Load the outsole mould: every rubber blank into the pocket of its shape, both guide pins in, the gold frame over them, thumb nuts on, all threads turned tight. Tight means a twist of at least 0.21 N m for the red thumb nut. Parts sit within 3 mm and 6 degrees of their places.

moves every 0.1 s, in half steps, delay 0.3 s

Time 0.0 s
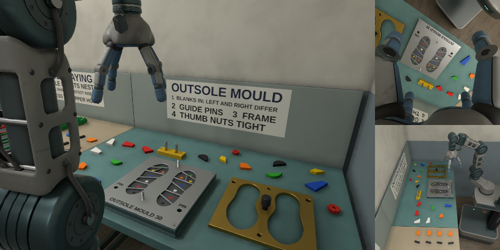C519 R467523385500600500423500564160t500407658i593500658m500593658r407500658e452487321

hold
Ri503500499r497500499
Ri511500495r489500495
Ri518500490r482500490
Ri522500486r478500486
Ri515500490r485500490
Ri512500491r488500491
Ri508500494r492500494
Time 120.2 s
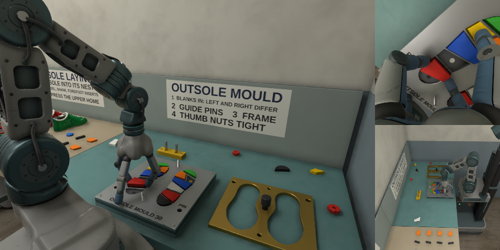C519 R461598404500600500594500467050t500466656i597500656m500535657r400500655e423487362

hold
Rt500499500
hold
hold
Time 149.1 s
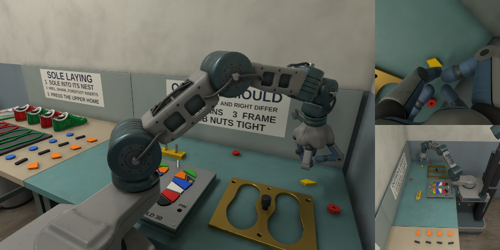C519 R599589416518597517585494447002t500500658i521500624m500521625r479500624e520513382

R490500492481424507500e517522512
R490500493484430508500e513524514
R489500496487440506500
R494500496490452507500
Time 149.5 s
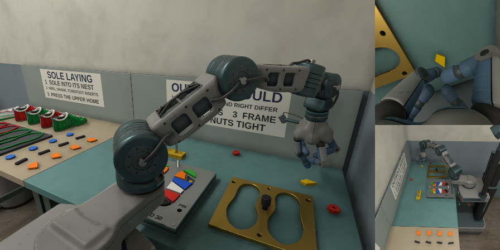C519 R597588414508599508599492508002t500500658i521500624m500521625r479500624e524515384

R496500495494466505500
R499502498495478504500
R497500499
R500500500500496500500
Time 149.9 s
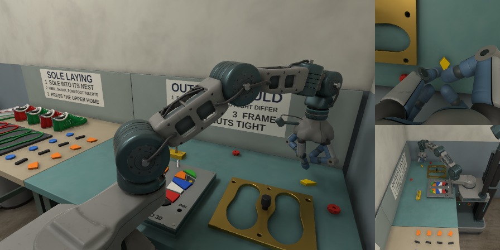C519 R595588413501600501588499548002t500500658i521500624m500521625r479500624e526519386

hold
hold
Rt500499500i500500501r499500501
Rt500486505i510500514m500506511r489500514
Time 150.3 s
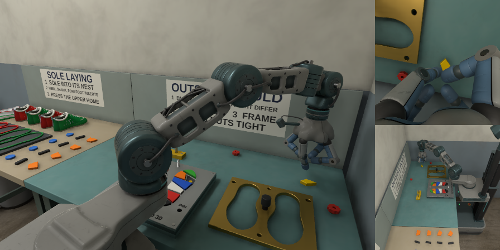C519 R594588413500600500584500554002t500500658i521500624m500521625r479500624e527520386

Rt500457510i544500531m500528529r456500531
Rt500428505i579500525m500555533r421500525
Rt500426495i586500503m500564521r412500501
Ri565500485r440500489
Rt500475492i534500483m500525498r470500485
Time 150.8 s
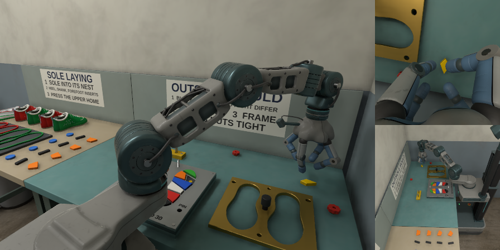C519 R594588413500600500584500554044t500472666i543500648m500536645r456500648e527520386

hold
Ri505500496r493500494
R500498500t500505499i502500498m500495499
R500488500t500512500m500489500
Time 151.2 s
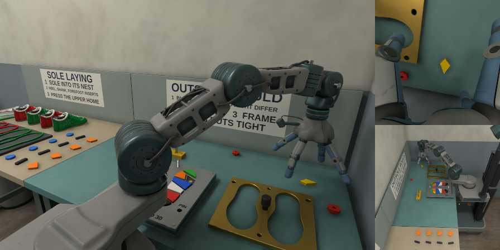C519 R594588413500600500584500554160t500409658i621500641m500592658r382500643e527520386

R503476503t500512500m500489500
R512474508500494500500t500512500m500489500r499500499
R519480513500490500500t500511500m500490500
R524498513500490500500t500511500m500490500
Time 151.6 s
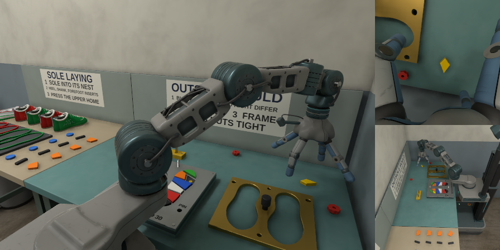C519 R594587413500600500584500554150t500416658i624500638m500585658r377500639e527519386

R521516512500490500500t500511500m500490500
R515528509500492500500t500511500m500490500
R510532507t500511500m500490500
R506532504500498500500t500511500m500490500
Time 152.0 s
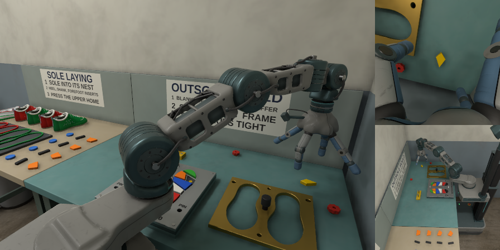C519 R598584415500600500580500559124t500430658i624500638m500573658r376500638e532523386

R504532500500498500500t500511500m500490500
R503530501t500512500m500489500
R501528502t500512500m500489500
R501528502t500512500m500488500
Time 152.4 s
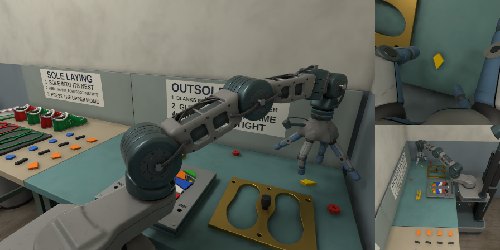C519 R600591416499600500578501562098t500444658i624500638m500561658r376500638e535528387

R502528499t500513499m500487499
R500526500t500513499m500487499
R498522501t500505500m500487500
R500512500t500504500m500488500
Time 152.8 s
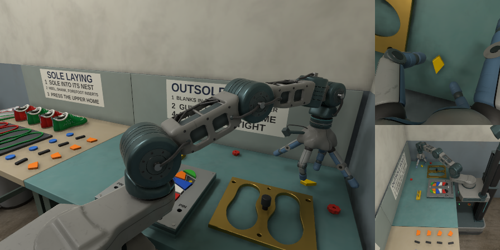C519 R601597417500600500578500562070t500459658i624500638m500548658r376500638e535529387

R500504500m500498499
Rt500507498i498500502m500494497r502500502
Rt500501500i500500499m500497500r500500499
Rt500502499i499500501m500492499r501500501
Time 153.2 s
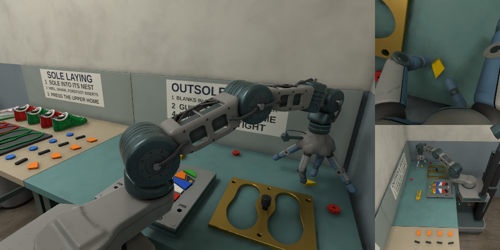C519 R601601417500600500578500563046t500468657i624500638m500534658r376500638e535530388

Rt500503499i496500503m500490498r504500503
Rt500498501i501500499m500502501r499500499
Rt500501500i500500499m500499500r499500499
Rt500498501i503500497m500504502r497500497
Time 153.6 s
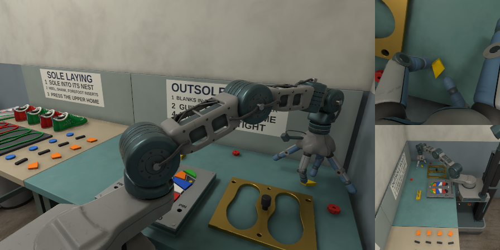C519 R601601417500600500578500562038t500472656i623500639m500528656r377500639e535530388

hold
Rr499500499
Rm500500501
R500506500t500501500i500500501m500498499
R500516500t500504499i498500502m500492497r504500503
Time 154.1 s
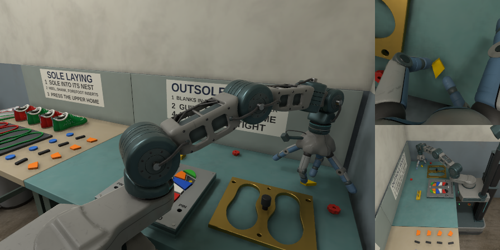C519 R601601417500600500578500562038t500471657i624500638m500529657r376500638e535530388

R500522500t500501500i500500501m500497499r500500501
R502518499t500503499i498500502m500494498r502500502
R500512500t500503501i501500499m500499502r498500499
Rm500499502
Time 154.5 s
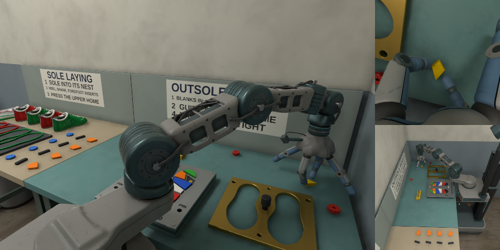C519 R601603417500600500578500562033t500473657i623500639m500525656r378500639e535531388

Rt500503501m500499502
Rt500501500m500500501
Rt500504499i499500501m500494498r501500501
Rt500507497i494500505m500489495r504500504
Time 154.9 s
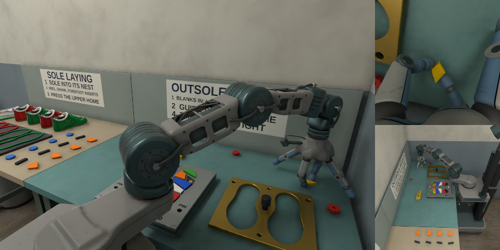C519 R601605417500600500578500562028t500476657i624500638m500523657r376500638e535532388

Rt500508496i493500506m500487494r507500506
Ri493500506r507500506
R497488499500498500500t500507497i493500505r507500505
R496470500500496500500i493500505r507500505
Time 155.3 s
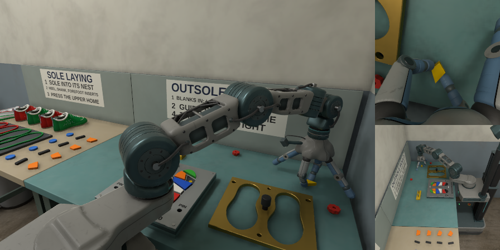C519 R601605417500600500578500562023t500479657i621500641m500521657r378500640e535532388

R473452499500484500500i493500505r507500505
R444442497500464500500i493500505r507500505e440434508
R412450496500444500500i493500505r507500505
R393472497500432500500i493500504r507500504
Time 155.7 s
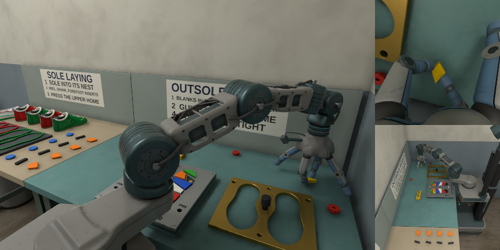C519 R600601417500600500576500565022t500480656i613500647m500521657r387500647e535530388

R383490494498426501500
R378496494498422501500
R378498494498422501500i497500501r503500502
R378500492498422501500i496500502r504500502
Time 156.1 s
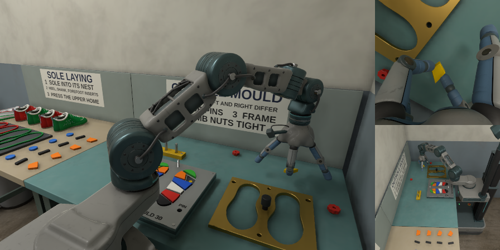C519 R581593416500600501543499590022t500480656i604500653m500521657r395500653e518514389

R378500494498422501500
R378500494498422501500i496500502r501500500
R380500493498424501500r502500500
R380500493499424503500
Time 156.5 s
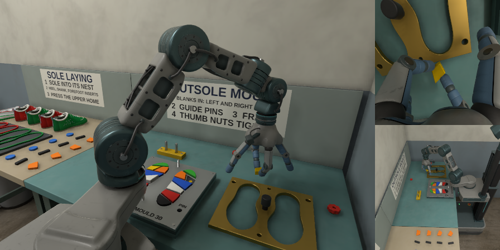C519 R555593414501600501486499599022t500480656i600500655m500521657r399500655e497500388

R380500493499422503500r502500501
R380500493498422501500
R386500495498428501500
R396504495498434501500
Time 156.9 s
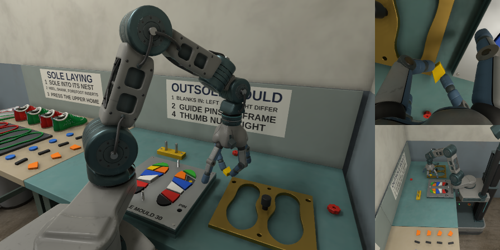C519 R529593413500600501435500576022t500480656i597500656m500521657r402500655e476492384

R425510495499452503500
R457514498499472503500
R482512499498488501500
R496506500
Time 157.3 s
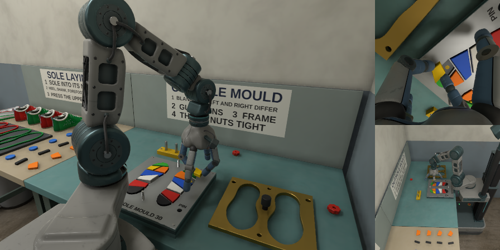C519 R506594412501600500406501533022t500480656i597500656m500521657r402500656e458488379

hold
hold
hold
hold
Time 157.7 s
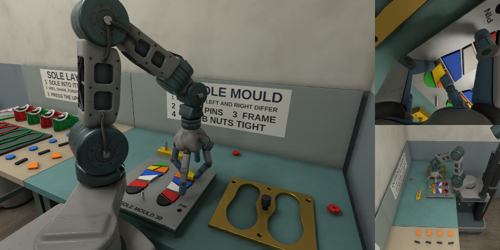C519 R502596411500600500403500525022t500480656i597500656m500521657r402500656e455487378

R500502500501498502500t500510496i502500499m500482491r499500499
R500504500m500483492
R499504498500498500500t500503499i501500500m500494498r499500500
Rt500499500i499500500m500502500r500500501
R500500500t500496500m500504500
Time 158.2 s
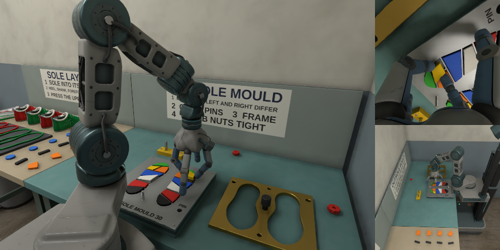C519 R502596412500600500403500525021t500480656i598500656m500520657r402500655e455487378

hold
Rr501500500
Rt500499500i510500495m500502500r491500495
Rt500499500i514500492m500502500r487500492
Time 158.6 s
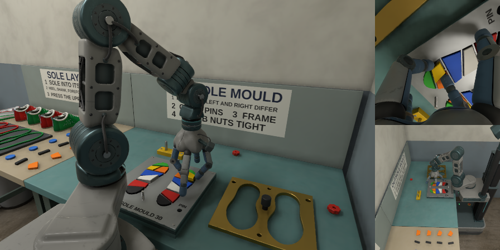C519 R502596411500600500403500524027t500477657i597500656m500523657r401500656e455487378

Rt500498501i519500489r485500491
Ri517500488m500502501r486500490
R498496501i513500490r487500490
R491484500m500501500r490500492
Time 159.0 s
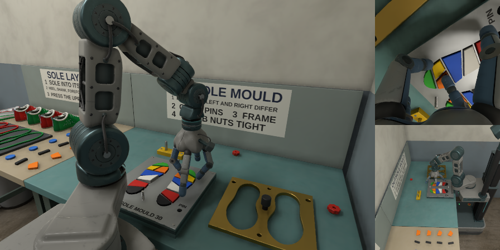C519 R502596411500600500403500524031t500475657i607500651m500525657r393500651e455487378

R480474500500502500500t500494500i504500496m500506500
R449472499500504500500t500482500m500518500r497500497
R421476501500506500500t500482500m500518500
R400484502500506500500r499500499e419500467
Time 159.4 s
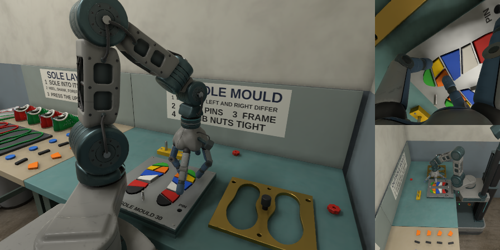C519 R501594411500600500403500524034t500474658i622500640m500527658r378500640e454487378

R394496500498506501500e418502470
R396504499498506501500e428502474
R408508501500506500500e443500476
R434514500e465498485
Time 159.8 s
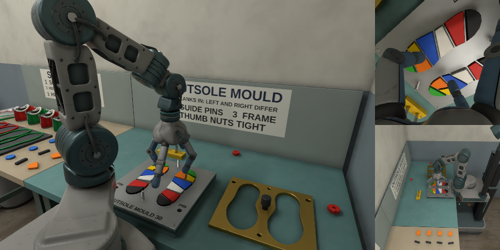C519 R483590412500600500404500528070t500455658i624500638m500544658r376500638e440487371

R461518501501502502500e484500499
R483512501
hold
hold
